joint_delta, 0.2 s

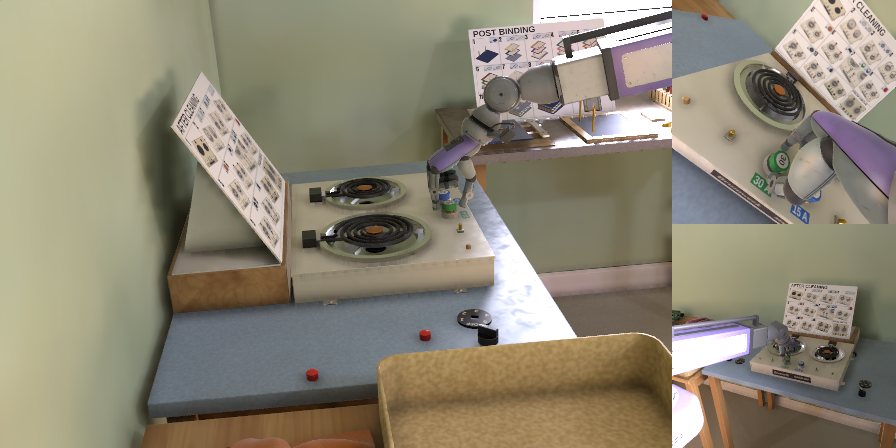R joints 7 77 62 14 -43 -25, 680 -31 89, -1 -1 -100, 98 18 -1, 18, tips 15 22 122, 15 74 123, 7 35 81, -8 30 75, -18 31 67. Torso joints 692. Base. Camera 732 1395 662, 11 -91 -39, -99 -9 -8

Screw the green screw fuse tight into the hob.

R545508537689353110501t500500500i500500500m500501502r499501502l500501502 B500500500
